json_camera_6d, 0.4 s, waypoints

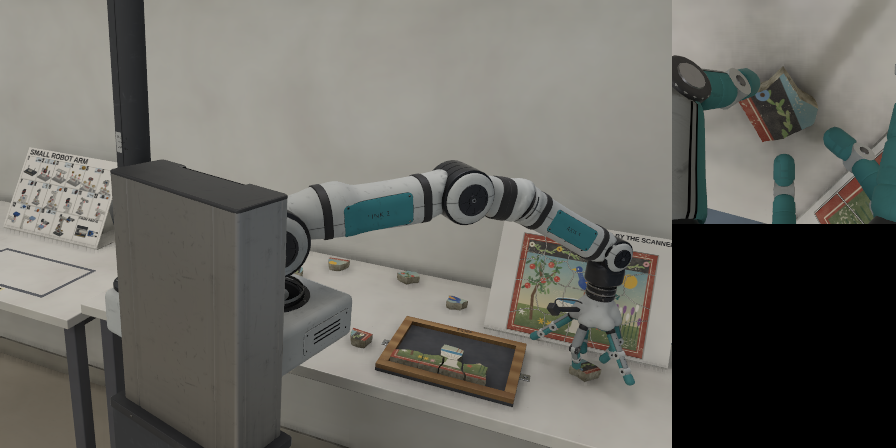R 556 296 1366, -6 94 33, 75 -18 64, 64, tips 0 -40 147, 111 -36 131, 23 33 146, -24 33 147, -111 -36 131. Base. Camera 746, 5 -94 -33
{"arm": {"position": [0.556, 0.296, 1.366], "rotation": [-0.658, -0.286, 0.697, 0.751, -0.176, 0.636], "gripper": 0.064, "thumb": [0.000, -0.040, 0.147], "index": [0.111, -0.036, 0.131], "middle": [0.023, 0.033, 0.146], "ring": [-0.024, 0.033, 0.147], "little": [-0.111, -0.036, 0.131]}, "base": [0.000, 0.000, 0.000]}

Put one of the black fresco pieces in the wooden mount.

{"arm": {"position": [0.555, 0.315, 1.373], "rotation": [-0.658, -0.285, 0.697, 0.751, -0.178, 0.636], "gripper": 0.064, "thumb": [0.000, -0.040, 0.147], "index": [0.113, -0.037, 0.128], "middle": [0.024, 0.033, 0.147], "ring": [-0.024, 0.033, 0.147], "little": [-0.113, -0.037, 0.129]}, "base": [0.000, 0.000, 0.001]}
